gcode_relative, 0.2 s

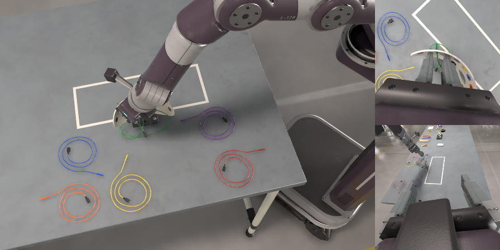R 337 4 369, 40 86 -31, 91 -40 8, 94. L 447 575 126, 48 5 -88, 4 -100 -3, 21. Camera -20 843 1001, 32 -34 -88, -74 -67 -1

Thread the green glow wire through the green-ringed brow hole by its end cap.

T2 G91 G1 X-2.1 Y-0.6 Z3.2 A0.2 B-0.3 C0.1 S28.1
